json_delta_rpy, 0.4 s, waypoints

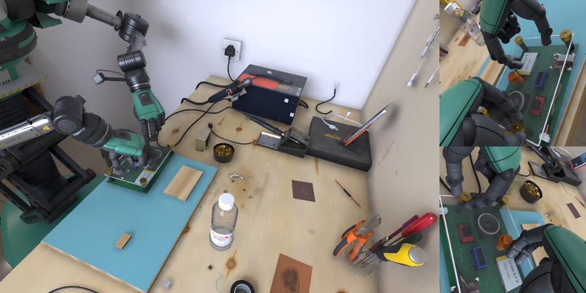R 548 -29 61, 1 -1 -100, 63 78 0, 47, tips 14 16 124, 24 78 125, 6 78 125, -10 41 65, -22 40 58. L 501 95 61, 0 0 -100, -83 56 0, 8, tips 16 -35 124, 23 -60 125, 6 -57 125, -10 -40 61, -21 -40 55. Base. Camera 926 -399 558, -27 72 -64, 91 41 7

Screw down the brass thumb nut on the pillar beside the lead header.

{"right": {"position": {"x": -1.2, "y": -0.5, "z": -8.0}, "rotation": {"roll": -0.3, "pitch": 0.3, "yaw": 0.0}, "grip": 0.50, "thumb": {"thumb_x": 0.2, "thumb_y": -0.9, "thumb_z": 0.3}, "index": {"index_x": 0.0, "index_y": 0.6, "index_z": 0.2}, "middle": {"middle_x": 0.0, "middle_y": -0.4, "middle_z": 0.1}, "ring": {"ring_x": 0.0, "ring_y": 0.0, "ring_z": -0.8}, "little": {"little_x": 0.4, "little_y": 0.0, "little_z": -0.8}}, "left": {"position": {"x": 2.6, "y": -1.0, "z": 0.0}, "rotation": {"roll": 0.5, "pitch": -0.3, "yaw": -46.1}, "grip": 0.00, "thumb": {"thumb_x": -0.4, "thumb_y": -16.1, "thumb_z": -6.1}, "index": {"index_x": -1.6, "index_y": 9.7, "index_z": -3.3}, "middle": {"middle_x": -0.1, "middle_y": 7.9, "middle_z": -3.5}, "ring": {"ring_x": 0.1, "ring_y": -1.0, "ring_z": -4.7}, "little": {"little_x": -0.3, "little_y": -1.3, "little_z": -3.2}}, "base": {"forward": 0.0, "left": 0.3, "turn_left": 0.0}}
